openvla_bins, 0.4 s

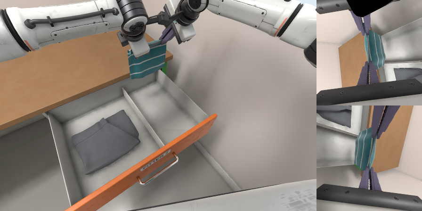R 21 -273 613, -35 3 94, -42 -90 -13, 5. L -89 -220 571, -12 -8 99, 41 90 12, 4. Base. Head -9 53. Camera 1320, 0 -61 -80

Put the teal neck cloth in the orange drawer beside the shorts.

127 136 142 128 128 128 0 128 136 143 130 128 128 4 128 128 128 128 128
